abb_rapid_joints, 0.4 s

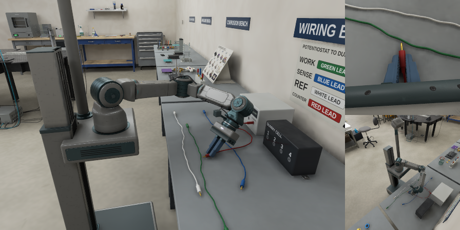R joints -24 95 -90 92 -123 -95 96, 452 -226 867, -61 -16 -78, -25 97 0, 11. Torso joints 530. Base. Camera 140 -970 1375, 19 90 -40, 98 -21 -1
MoveAbsJ [-24.0,95.4,-89.8,92.1,-123.2,-94.5,95.7], vmax, fine, tool0;
g_MoveTo 10.9;
Set_torso [529.8];
Set_base [0.0,0.0,0.0];

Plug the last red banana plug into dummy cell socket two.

MoveAbsJ [-23.9,92.7,-93.2,92.4,-126.2,-96.9,93.5], vmax, fine, tool0;
g_MoveTo 0.0;
